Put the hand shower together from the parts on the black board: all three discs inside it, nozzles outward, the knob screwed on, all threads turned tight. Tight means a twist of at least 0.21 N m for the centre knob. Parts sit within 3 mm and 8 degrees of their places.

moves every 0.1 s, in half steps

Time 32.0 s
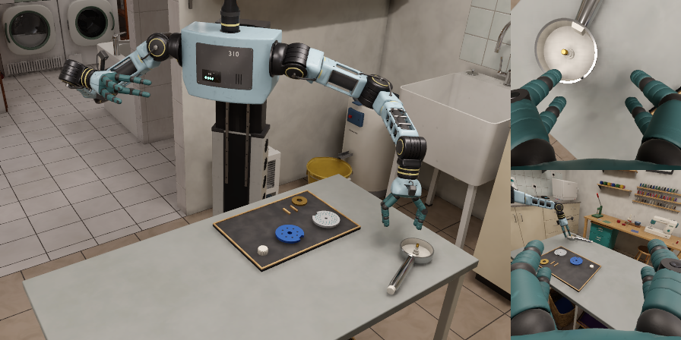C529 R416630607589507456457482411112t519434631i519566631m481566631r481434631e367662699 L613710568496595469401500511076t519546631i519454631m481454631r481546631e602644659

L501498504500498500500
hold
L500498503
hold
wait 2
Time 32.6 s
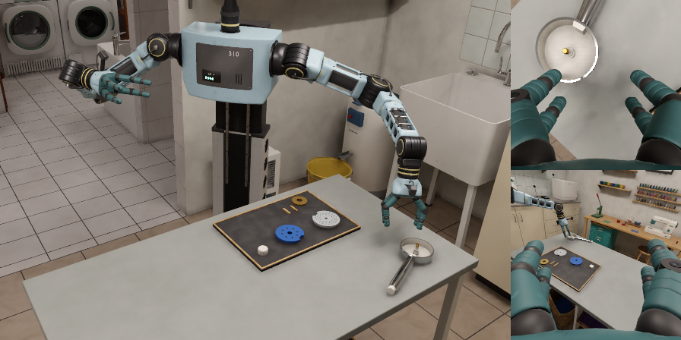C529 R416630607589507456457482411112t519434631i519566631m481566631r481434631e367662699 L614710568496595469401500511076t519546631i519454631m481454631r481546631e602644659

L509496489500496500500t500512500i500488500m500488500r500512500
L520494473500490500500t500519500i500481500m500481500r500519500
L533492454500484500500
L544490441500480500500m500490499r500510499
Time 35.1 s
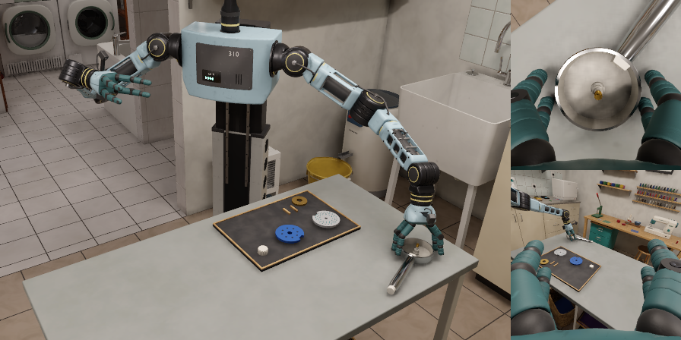C529 R416630606589507456457482411112t519434631i519566631m481566631r481434631e367662699 L624724555501595469400500495106t519561632i519439631m481439631r481561631e594650640

Lt500489500i500512500r500488500
Lt500490500i500511500m500510500r500490500
Lt500497500i500507501m500506501r500493501
Lt500489501i500520501m500519501r500480501
Lt500480500i500534498m500533498r500467498
Lt500478500i500536497m500535497r500464497
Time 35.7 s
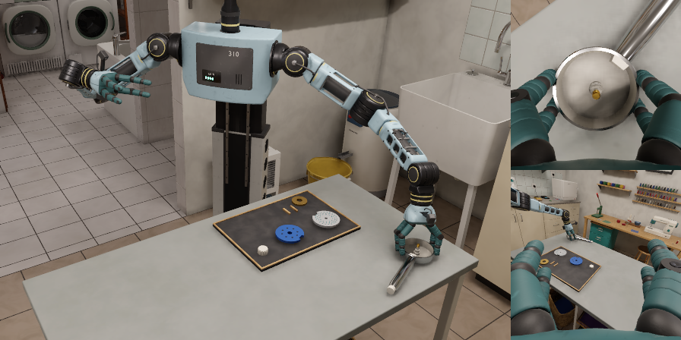C529 R416630606589507456457482411112t519434631i519566631m481566631r481434631e367662699 L624724555502595469400500496083t519550631i519451632m481451632r481550632e593650639

L500494503
L500482503
L500464503
L500440503
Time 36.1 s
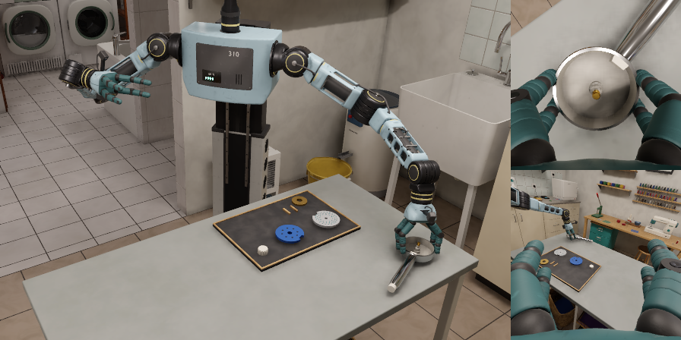C529 R416630606589507456457482411112t519434631i519566631m481566631r481434631e367662699 L624722555502595469400500495083t519549632i519451632m481452632r481549632e594649640

L498426504
L498428504
L497442502
L497462502
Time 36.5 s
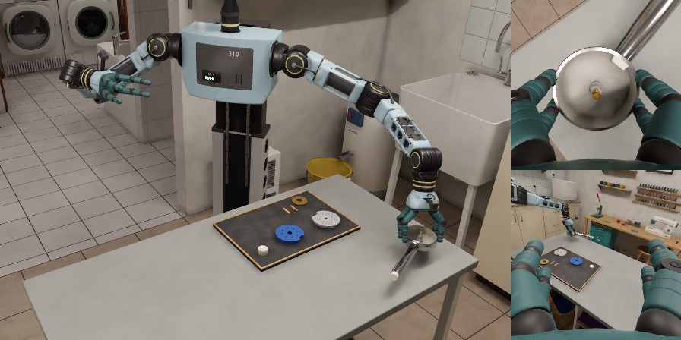C529 R416630607589507456457482411112t519434631i519566631m481566631r481434631e367662699 L624712555502595469400501495083t519549632i519451632m481452632r481549632e598644643

hold
hold
L500494503
hold
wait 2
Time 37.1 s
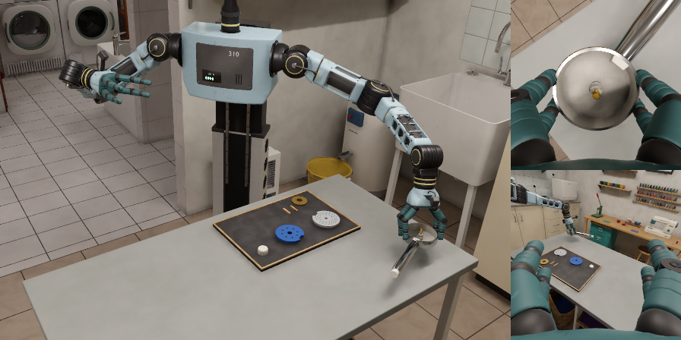C529 R416630606589507456457482411112t519434631i519566631m481566631r481434631e367662699 L624710555502595469400500495083t519549632i519451632m481452632r481549632e598643643

hold
B502497503
B506490509
B512483517
B517476524
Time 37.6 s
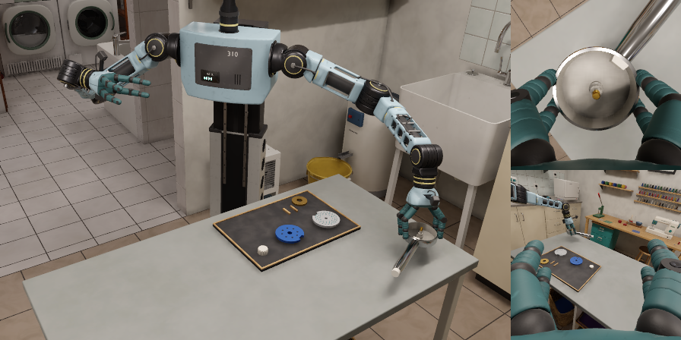C529 R415629604590507458460482410112t519434631i519566631m481566631r481434631e363662695 L624711557502595469400500493083t519549632i519451632m481452632r481549632e596643644

B521469530
B525463536
B530458542
B534453547
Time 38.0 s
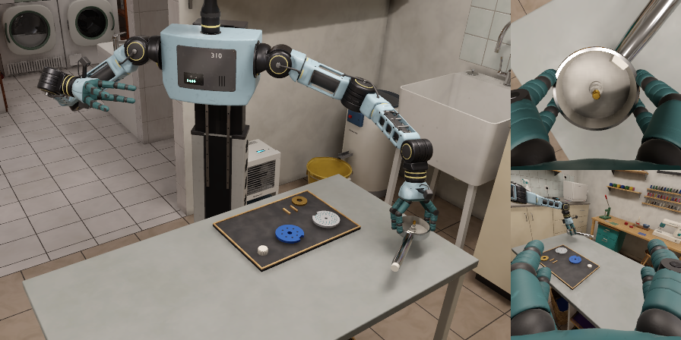C529 R408630593594507465467482407112t519434631i519566631m481566631r481434631e348662676 L621710564505595470401500485083t519549632i519451632m481452632r481549632e584643649

B537448551
B540445555
B542442558
B543440560
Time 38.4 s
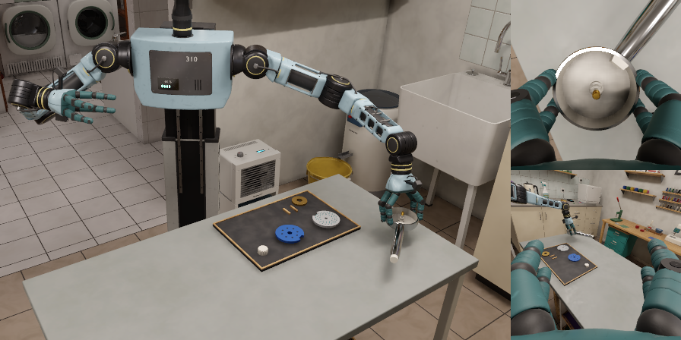C529 R401630573598507480481482403112t519434631i519566631m481566631r481434631e328662645 L615710575509595471404500470083t519549632i519451632m481452632r481549632e566643655

B544439560
B545439561
B545440561
B543441559
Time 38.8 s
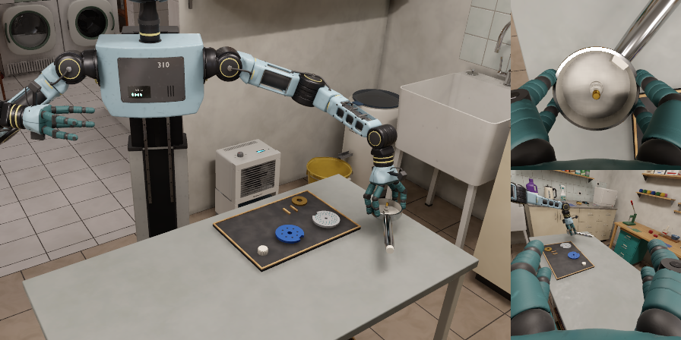C529 R395630545600507499500482402112t519434631i519566631m481566631r481434631e312662607 L605710589515595473412500453083t519549632i519451632m481452632r481549632e544643657

B541443557
B539446554
B536450550
B533455545
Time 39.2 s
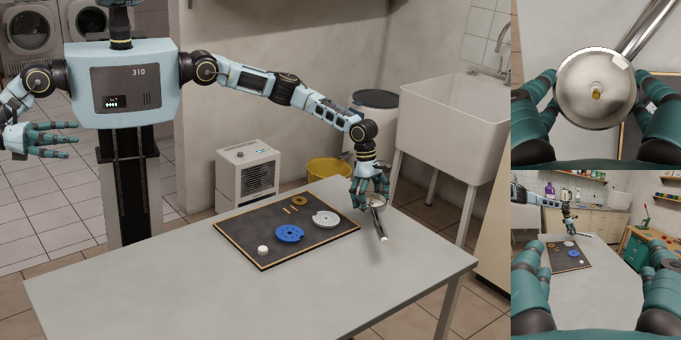C529 R395630525599507513514482403112t519434631i519566631m481566631r481434631e303662571 L596710597518595475419500441083t519549632i519451632m481452632r481549632e525643657

B529460540
B524465534
B519471528
B515478521
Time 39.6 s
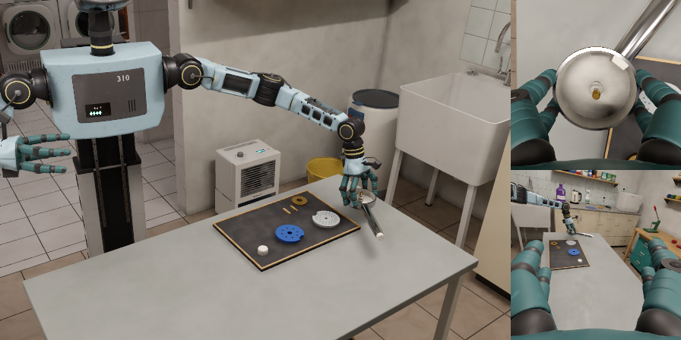C529 R396630508597507524525482405112t519434631i519566631m481566631r481434631e300662547 L588710603521595478427500432083t519549632i519451632m481452632r481549632e512642655

B510486514
B505493507
hold
hold
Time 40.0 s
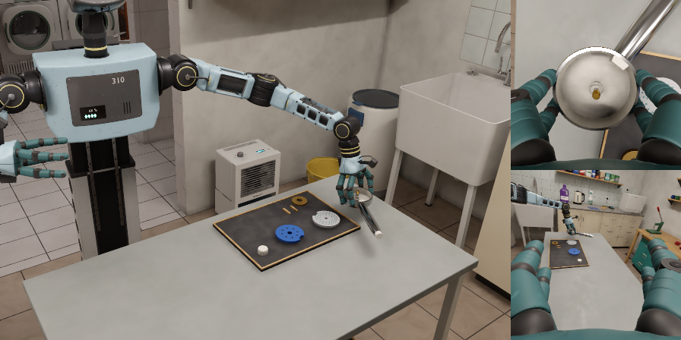C529 R397630504596507527528482406112t519434631i519566631m481566631r481434631e300662541 L587710605522595478429500430083t519549632i519451632m481452632r481549632e509642654

hold
hold
hold
L490496493500502500500
